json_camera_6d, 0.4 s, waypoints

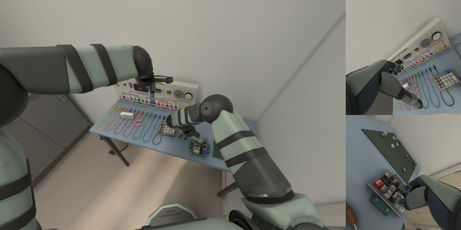R 144 169 699, 0 68 74, 96 21 -19, 5, tips 13 27 105, 13 51 106, 6 37 58, -8 35 51. L -93 -94 529, 0 68 73, 13 73 -68, 81, tips 13 10 103, 18 -89 104, 3 -89 105, -11 -90 102. Base. Camera 684, 0 -68 -73
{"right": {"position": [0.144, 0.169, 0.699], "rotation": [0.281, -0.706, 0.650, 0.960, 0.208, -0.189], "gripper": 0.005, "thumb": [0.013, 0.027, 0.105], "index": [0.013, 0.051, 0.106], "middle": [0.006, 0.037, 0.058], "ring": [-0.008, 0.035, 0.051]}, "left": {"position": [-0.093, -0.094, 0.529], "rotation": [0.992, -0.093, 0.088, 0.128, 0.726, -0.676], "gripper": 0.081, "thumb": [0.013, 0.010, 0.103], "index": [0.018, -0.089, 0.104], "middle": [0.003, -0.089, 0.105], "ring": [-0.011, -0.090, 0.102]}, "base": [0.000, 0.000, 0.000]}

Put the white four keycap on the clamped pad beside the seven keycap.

{"right": {"position": [0.143, 0.179, 0.709], "rotation": [0.297, -0.701, 0.648, 0.955, 0.220, -0.201], "gripper": 0.001, "thumb": [0.013, 0.032, 0.104], "index": [0.014, 0.046, 0.104], "middle": [0.005, 0.037, 0.058], "ring": [-0.008, 0.035, 0.051]}, "left": {"position": [-0.092, -0.094, 0.529], "rotation": [0.992, -0.093, 0.088, 0.128, 0.727, -0.675], "gripper": 0.081, "thumb": [0.013, 0.010, 0.103], "index": [0.018, -0.089, 0.104], "middle": [0.003, -0.089, 0.105], "ring": [-0.011, -0.090, 0.102]}, "base": [0.000, 0.000, 0.000]}
